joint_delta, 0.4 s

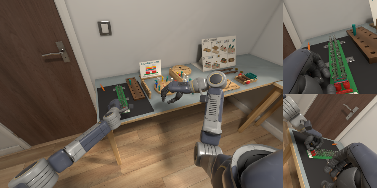R joints 42 41 -8 93 67 -106 -48, 493 -293 172, 22 27 -94, 60 72 35, 14, tips 15 32 124, 21 62 126, 3 61 125, -13 62 122, -27 64 110. L joints 5 52 -74 63 -7 -46 96, 662 -73 18, 40 -36 -84, -92 -18 -36, 5, tips 18 -33 106, 18 -62 108, 6 -44 74, -10 -40 66, -21 -39 60. Torso joints 467. Base. Camera 114 -28 597, 72 -24 -65, -32 -95 0

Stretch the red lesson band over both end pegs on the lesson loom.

Rt500501500i500500500m500500500r500500500l500500500 L514545480534591429411500t499500500i500500500m500500500r500500500l501500499 B500500500
